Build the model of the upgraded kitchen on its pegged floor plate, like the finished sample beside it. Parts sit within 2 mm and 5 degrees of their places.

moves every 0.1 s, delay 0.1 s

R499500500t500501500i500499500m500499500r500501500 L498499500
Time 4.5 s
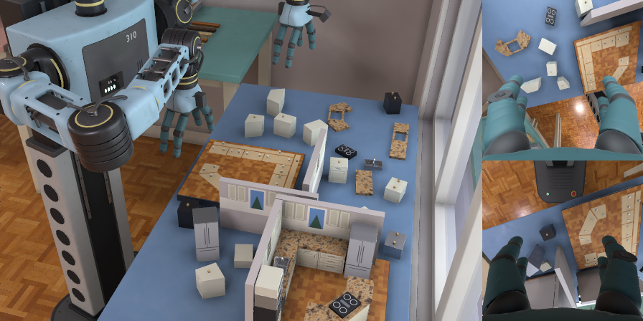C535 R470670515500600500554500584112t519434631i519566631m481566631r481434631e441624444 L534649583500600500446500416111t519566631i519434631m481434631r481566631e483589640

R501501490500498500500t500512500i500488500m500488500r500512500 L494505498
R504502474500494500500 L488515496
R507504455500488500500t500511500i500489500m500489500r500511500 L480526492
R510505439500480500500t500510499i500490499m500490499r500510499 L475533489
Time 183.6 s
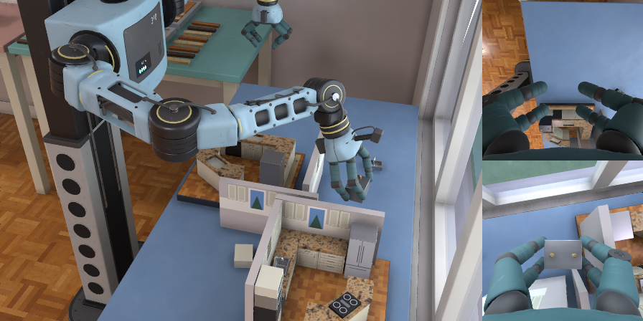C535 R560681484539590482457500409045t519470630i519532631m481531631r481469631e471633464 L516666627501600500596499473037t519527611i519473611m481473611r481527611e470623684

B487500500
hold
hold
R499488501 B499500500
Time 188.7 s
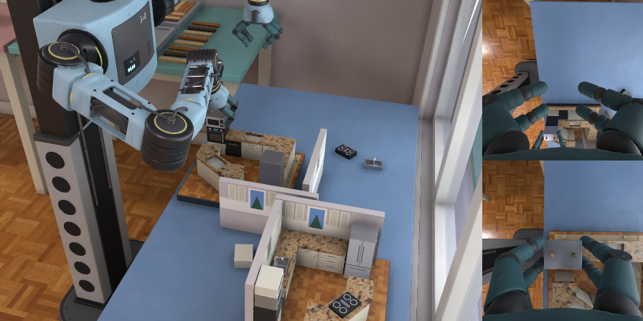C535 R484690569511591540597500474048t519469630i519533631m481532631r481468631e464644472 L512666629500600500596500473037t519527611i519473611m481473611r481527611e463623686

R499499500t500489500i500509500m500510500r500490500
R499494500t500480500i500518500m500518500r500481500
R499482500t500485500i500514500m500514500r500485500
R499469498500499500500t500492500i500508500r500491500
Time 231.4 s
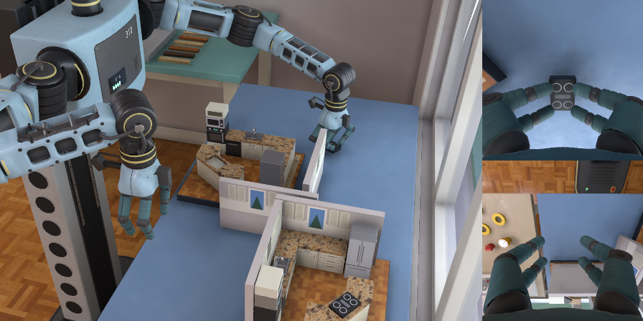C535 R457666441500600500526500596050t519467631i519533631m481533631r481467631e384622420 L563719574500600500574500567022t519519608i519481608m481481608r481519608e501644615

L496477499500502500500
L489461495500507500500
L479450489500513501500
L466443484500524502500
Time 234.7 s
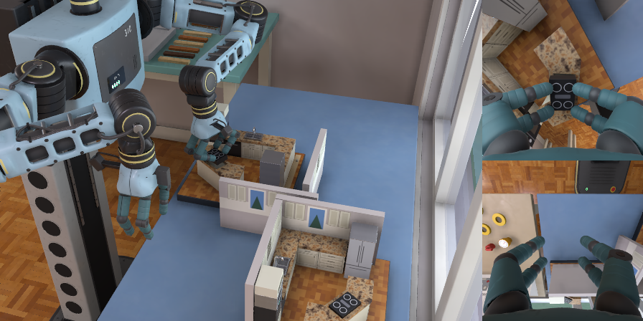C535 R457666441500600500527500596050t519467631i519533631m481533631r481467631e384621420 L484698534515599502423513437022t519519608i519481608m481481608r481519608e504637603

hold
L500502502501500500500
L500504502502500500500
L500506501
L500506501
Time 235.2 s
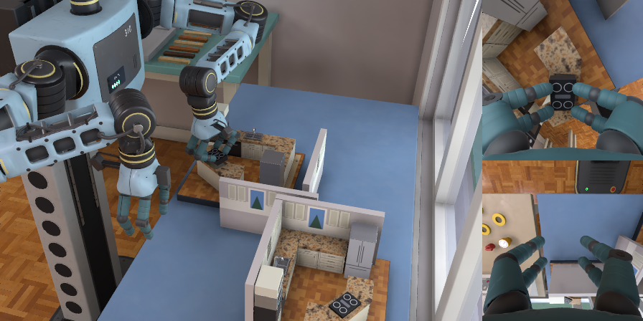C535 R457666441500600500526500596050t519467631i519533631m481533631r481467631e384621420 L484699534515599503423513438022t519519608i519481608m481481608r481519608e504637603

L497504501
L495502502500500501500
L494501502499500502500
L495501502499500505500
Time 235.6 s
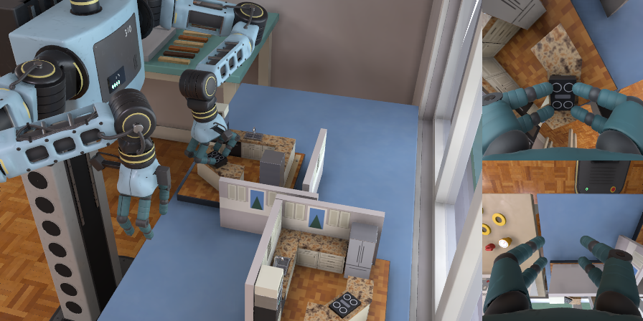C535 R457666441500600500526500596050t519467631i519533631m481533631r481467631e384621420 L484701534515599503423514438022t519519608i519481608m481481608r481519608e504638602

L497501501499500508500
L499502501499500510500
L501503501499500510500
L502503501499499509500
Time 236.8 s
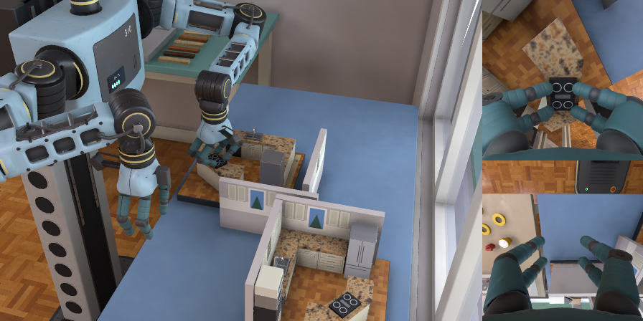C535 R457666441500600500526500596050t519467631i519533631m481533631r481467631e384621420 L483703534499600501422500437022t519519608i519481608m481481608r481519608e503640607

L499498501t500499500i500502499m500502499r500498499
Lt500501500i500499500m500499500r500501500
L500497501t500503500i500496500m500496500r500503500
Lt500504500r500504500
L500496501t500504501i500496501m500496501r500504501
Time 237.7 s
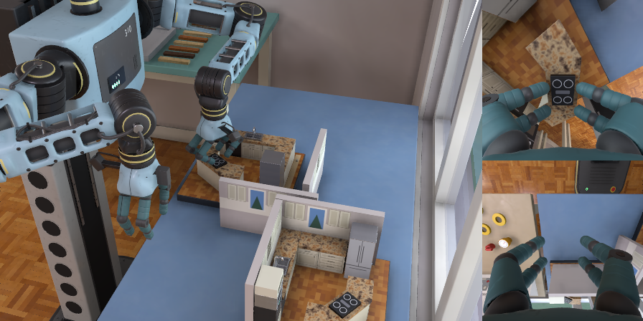C535 R457666441500600500526500596050t519467631i519533631m481533631r481467631e384621420 L483700534499600501422500437031t519524609i519476609m481476609r481524609e503639607

L499483501
L499490501
hold
hold
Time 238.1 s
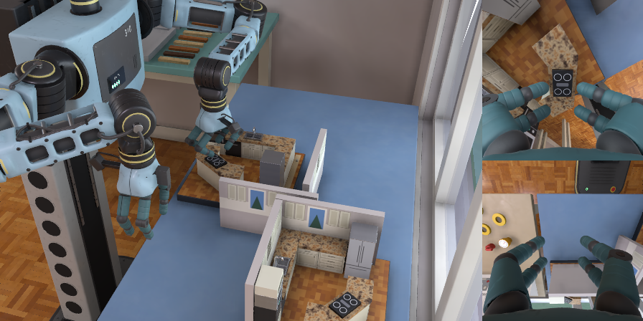C535 R457666441500600500526500596050t519467631i519533631m481533631r481467631e384621420 L483695534499600501422500437033t519525609i519476609m481476609r481524609e504637607

hold
Lm500499501r500501501
Lt500505507i500495507m500495507r500506507
Lt500517517i500482517m500482517r500518517
Lt500530521i500467521m500468521r500532521
Lt500534515i500467516m500468516r500532516
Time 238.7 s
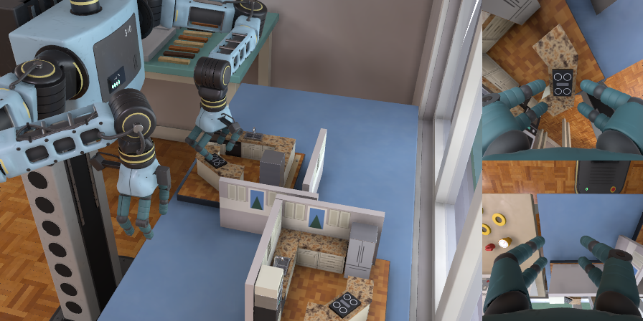C535 R457666441500600500526500596050t519467631i519533631m481533631r481467631e384621420 L483694534499600501422500437052t519535621i519466620m481466620r481534620e504637607

Lt500523506i500473507m500473507r500527507
hold
Lt500505500
Lt500503500
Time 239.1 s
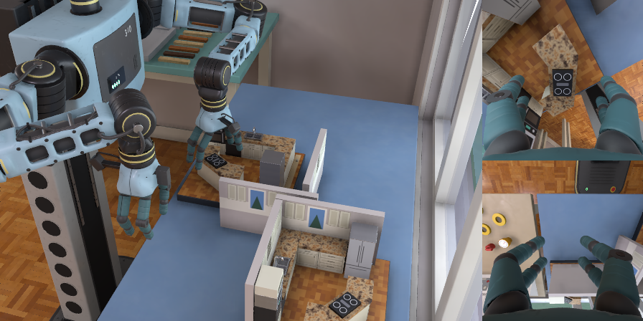C535 R457666441500600500526500596050t519467631i519533631m481533631r481467631e384621420 L483694534499600501422500437111t519564631i519435631m481435631r481565631e504637607

L500497501t500496500i500506500m500506500r500494500
L503484500500498500500t500488500i500512500m500512500r500488500
L508470499500495500500i500512500m500512500r500488500
L521460495500483500500t500490500i500511500m500511500r500489500
L534459491500471500500t500490500i500511500m500511500r500489500
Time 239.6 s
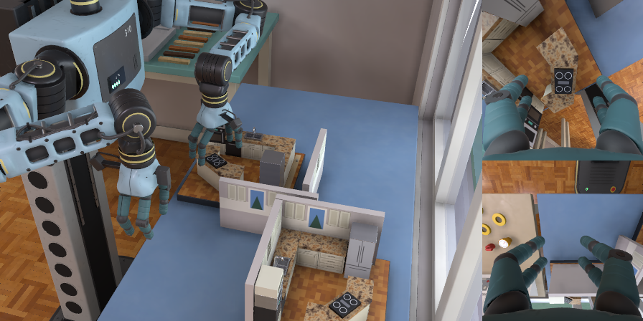C535 R457666441500600500526500596050t519467631i519533631m481533631r481467631e384621420 L485690534499600501423500436096t519556632i519444631m481444631r481556631e504635607

L543465489500458500500t500490500i500511500m500511500r500489500
L545472488500451500500t500490500i500511500m500511500r500489500
L543480489500446499500t500490500i500511500m500511500r500489500
L541485490500445499500t500490500i500511500m500511500r500489500e502488489
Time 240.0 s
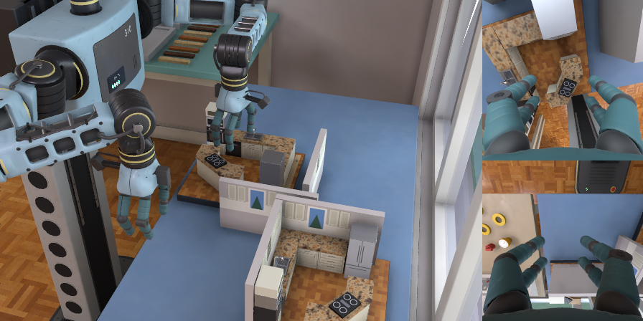C535 R457666441500600500527500596050t519467631i519533631m481533631r481467631e384621420 L497678530498600501456500410073t519544632i519455631m481455631r481545631e505630605

Re502503500 L538490490500444499500t500489500i500511500m500511500r500489500e501491490
L537492490500444499500t500489500i500512500m500512500r500488500
L537493490500444499500t500498499i500504499m500504499r500496499
L537494491500445498500t500493498i500510498m500510498r500490498
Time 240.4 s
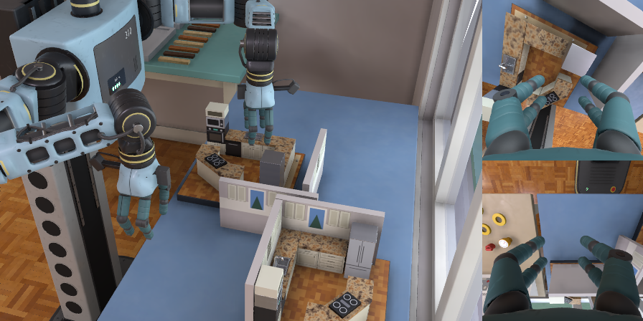C535 R457666441500600500527500596050t519467631i519533631m481533631r481467631e384622420 L509674526498600500512501401051t519534632i519466632m481466631r481534632e506627602

L538494491500445498500t500497499i500502499m500502499r500497499
L539494490500445498500t500493499i500508499m500508499r500492499
L542494489500445499500t500499501i500501501m500500501r500500501
L544495489500447499500t500497500i500505500m500505500r500495500
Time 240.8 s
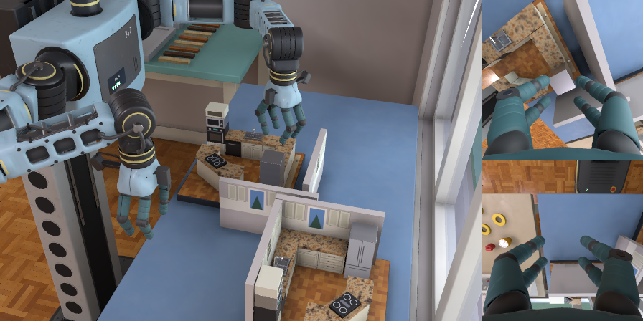C535 R457666441500600500526500596050t519467631i519533631m481533631r481467631e384622420 L524672522499600500575501434036t519526630i519474630m481474630r481526630e506625596

L543502489500454499500t500501501i500498501m500498501r500502501
L539511490500464498500
L527520493500477498500
L516524497500488498500
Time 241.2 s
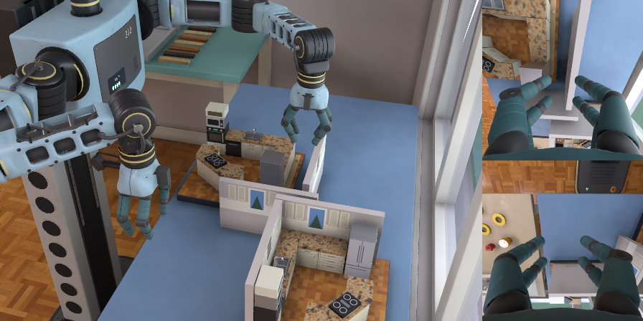C535 R457666441500600500526500596050t519467631i519533631m481533631r481467631e384622420 L539672518499600500599501484034t519526631i519475631m481475631r481525631e505624586

L507519500500495499500
hold
hold
hold
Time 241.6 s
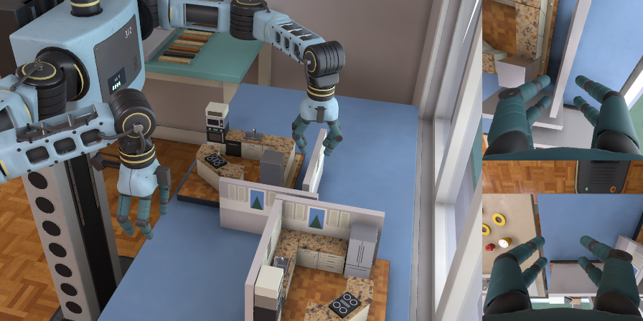C535 R457666441500600500526500596050t519467631i519533631m481533631r481467631e384622420 L543678517500600500600500495035t519526631i519474631m481474631r481526631e504627583

hold
hold
hold
L499510501
L499520501
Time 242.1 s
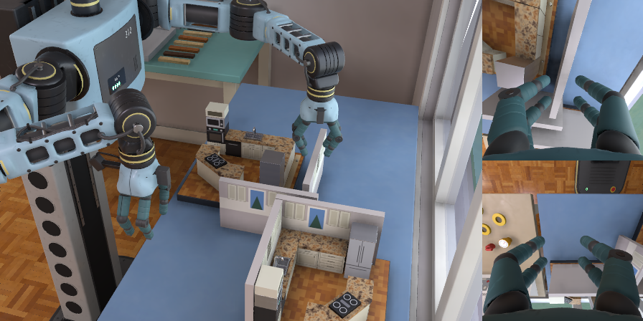C535 R457666441500600500527500596050t519467631i519533631m481533631r481467631e384622420 L543679517500600500600500495035t519526631i519474631m481474631r481526631e504627583

L499529501
L499532501
L499529501
L499524502
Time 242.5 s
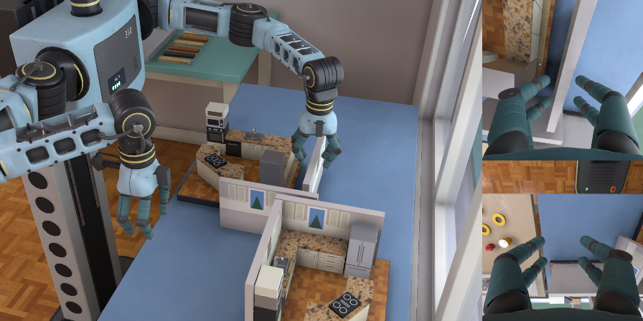C535 R457666441500600500526500596050t519467631i519533631m481533631r481467631e384622420 L543688517500600500600500495035t519526631i519474631m481474631r481526631e503630583

L499514502
L499507502
hold
hold
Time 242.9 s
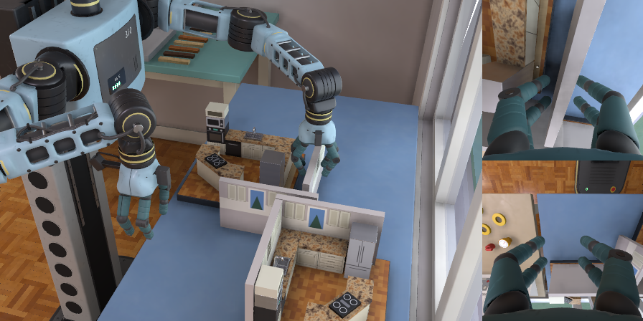C535 R457666441500600500526500596050t519467631i519533631m481533631r481467631e384622420 L543693517500600500600500495035t519526631i519474631m481474631r481526631e503633582

hold
Lt500494500i500505500m500505500r500494500
hold
Lt500494500i500505500m500505500
Lt500494500i500505500m500505500r500494500
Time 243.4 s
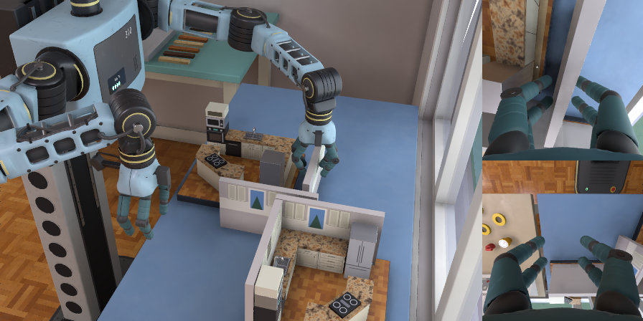C535 R457666441500600500527500596050t519467631i519533631m481533631r481467631e384622420 L543693517500600500600500495027t519521631i519478631m481478631r481522631e503633582

Lt500494500i500505500m500505500r500494500
Lt500499500i500505500m500502500
Li500505500m500500499r500494500
Li500505500r500494500
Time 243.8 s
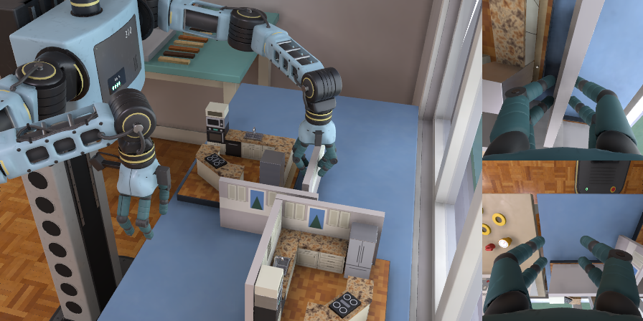C535 R457666441500600500526500596050t519467631i519533631m481533631r481467631e384622420 L543693517500600500600500495019t519518632i519483631m481479632r481516631e503633582

Li500505500r500494500
Li500505500r500494500
Li500505500r500494500
Li500503500m500500501r500497500
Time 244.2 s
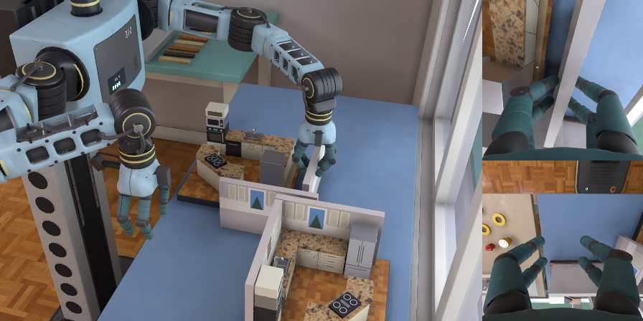C535 R457666441500600500526500596050t519467631i519533631m481533631r481467631e384622420 L543693517500600500600500495015t519519632i519488631m481478631r481510632e503633582

Lt500490496i500513494m500513496r500487494
Lt500481492i500525486m500526489r500476485
Lt500476488i500533478m500534482r500467477
Lr500469478
Lt500478490m500532483
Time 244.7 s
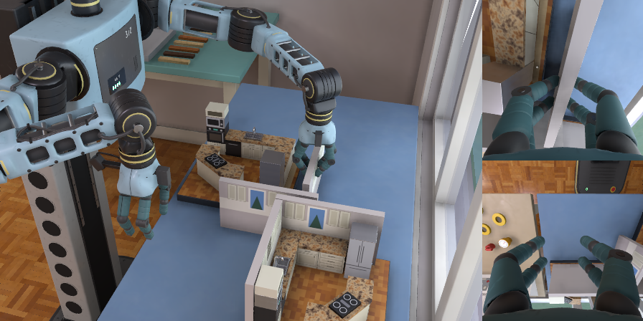C535 R457666441500600500526500596050t519467631i519533631m481533631r481467631e384622420 L543694517500600500600500495010t518516630i519489631m481481630r481507631e503633582

Lt500479490
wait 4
L499498502
hold
hold
hold
L498483502
L497467504
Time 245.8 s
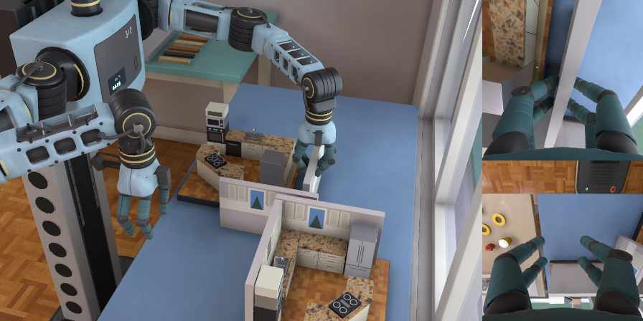C535 R457666441500600500526500596050t519467631i519533631m481533631r481467631e384622420 L543693517500600500600500495010t518516630i519489631m481481630r481507631e503633583

L494447508500502500500
L491433513500505500500
L488424518500507500500
L487421520500509500500
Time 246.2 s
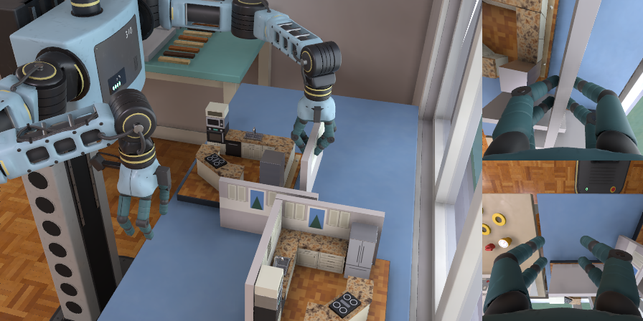C535 R457666441500600500526500596050t519467631i519533631m481533631r481467631e384622420 L542676519500600499600500492010t518516630i519489631m481481630r481507631e504627586

L487426520500510500500
L486435520501511500500
L483452525501516500500e498475521
L478467532501523500500t500480491i500533478r500469478e497476533
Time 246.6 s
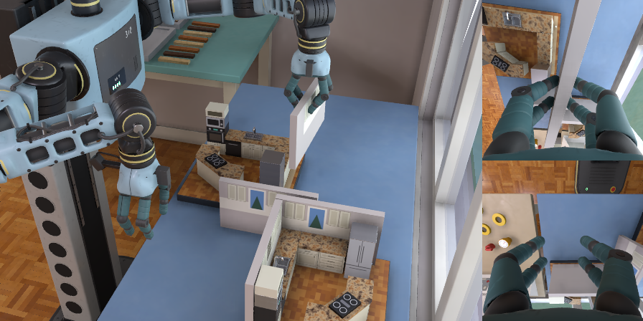C535 R457666441500600500527500596050t519467631i519533631m481533631r481467631e384622420 L537652526501600499598499480010t518515630i519489631m481481630r481507631e505617593

L471479543501535501500e495482548
L465484553501545501500e492487557
L460487558501553501500e487489561
L458488560501557501500e483494561
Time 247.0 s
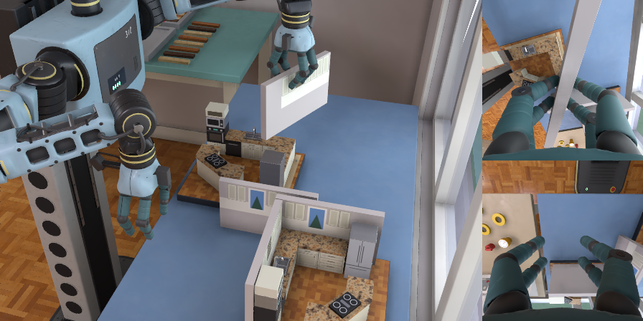C535 R457666441500600500526500596050t519467631i519533631m481533631r481467631e384622420 L528645540501600499582499443010t518516630i519489631m481481630r481507631e504610607

L457490562501558501500e479501561
L457492563501557501500e475508561
L458498561501550501500
L462508555501540501500
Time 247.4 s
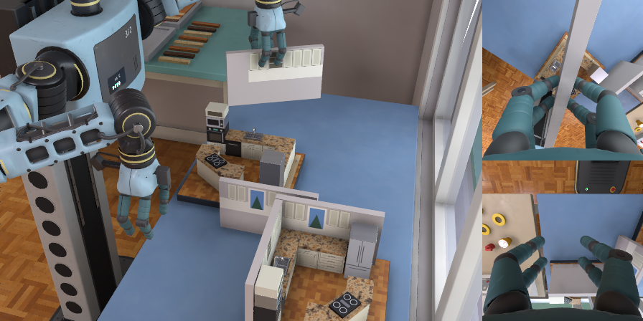C535 R457666441500600500527500596050t519467631i519533631m481533631r481467631e384622420 L514642560501600499529499404010t518516630i519489631m481481630r481507631e497610629

L471525542501527501500
L480541528501516501500
L489558516501508501500
L494569508
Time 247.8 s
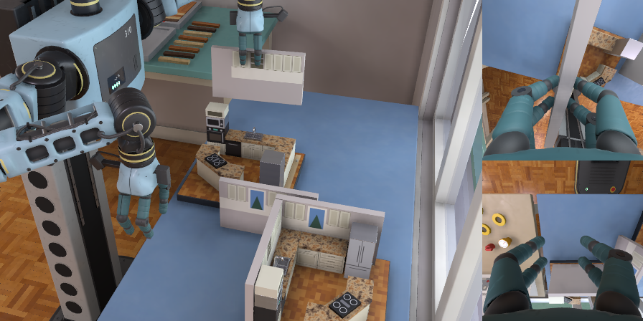C535 R457666441500600500526500596050t519467631i519533631m481533631r481467631e384622420 L506649573501600499500499400010t518516630i519489631m481481630r481507631e488616644

L496573505500502501500
L496569503i500533477
L496556503
L497542502
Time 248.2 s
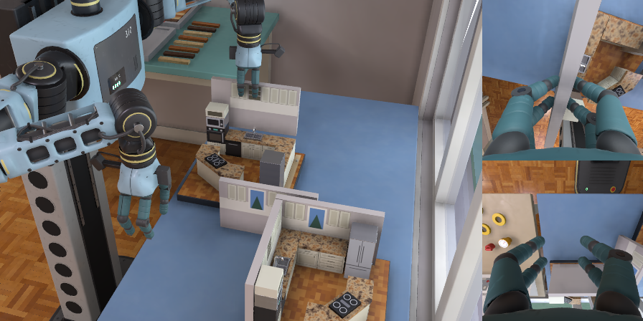C535 R457666441500600500526500596050t519467631i519533631m481533631r481467631e384622420 L504676575499600500497500400010t518516630i519489631m481481630r481507631e485624648

L498524501500500499500
hold
L499502500
hold
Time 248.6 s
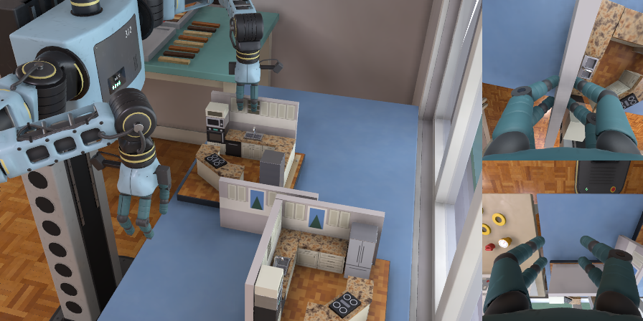C535 R457666441500600500526500596050t519467631i519533631m481533631r481467631e384622420 L504684575499600500496500400010t518516630i519489631m481481630r481507631e484627649

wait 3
Lt500481492
hold
hold
Li500534476
hold
L499500500
hold
hold
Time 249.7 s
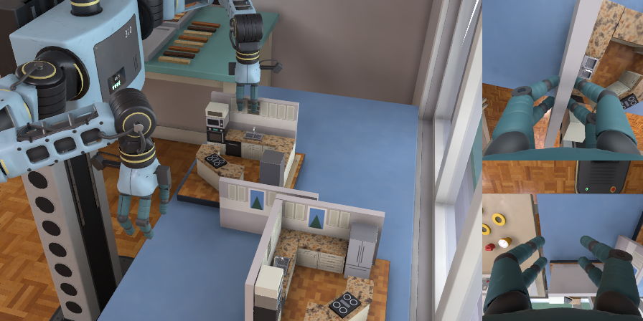C535 R457666441500600500526500596050t519467631i519533631m481533631r481467631e384622420 L504685575499600500497500400010t518516630i519490631m481481630r481507631e484627649

hold
L499499496500501499500
L498499493501501498500
L498500491501502498500
L498500491
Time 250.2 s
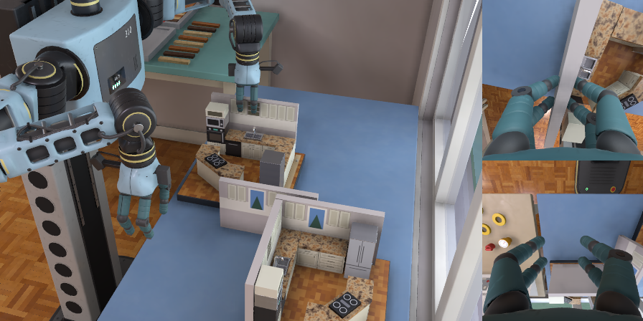C535 R457666441500600500526500596050t519467631i519533631m481533631r481467631e384622420 L504685574500600500496500400010t518516630i519490631m481481630r481507631e485628648

L498501492
hold
L499500498500500499500
L499500499
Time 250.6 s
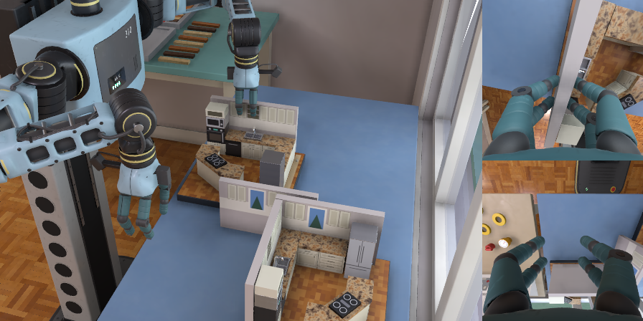C535 R457666441500600500526500596050t519467631i519533631m481533631r481467631e384622420 L503686571501600501495501400010t518516630i519490631m481481630r481507631e487628645

L499501500
L499503500
L499505501
L499506501
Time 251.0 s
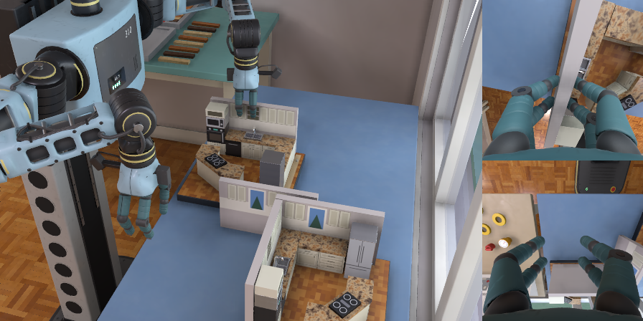C535 R457666441500600500526500596050t519467631i519533631m481533631r481467631e384622420 L503686571502600501495501400010t518516630i519490631m481481630r481507631e488628645

hold
L499502500
hold
hold
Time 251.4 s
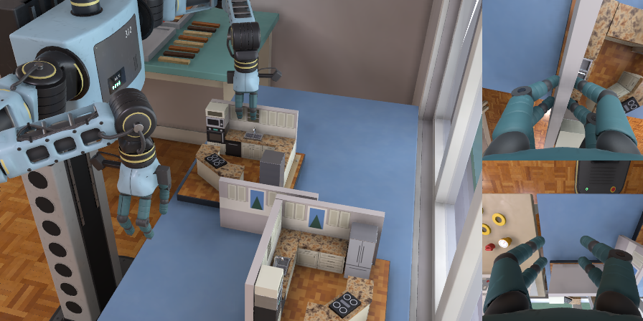C535 R457666441500600500526500596050t519467631i519533631m481533631r481467631e384622420 L504688571502600501495501400010t518516630i519490631m481481630r481507631e488629645

hold
L499501501500500500500t501485495i499527484m499525489r499475485
Lt500495499i500510496m500509497r500491496
Lt500501500i500499500m500499500r500501500
Lt500503500i500497500m500497500r500503500
L499499501t500505500i500495500m500495500r500505500
L499495501t500511500i500485499m500489500r500519499
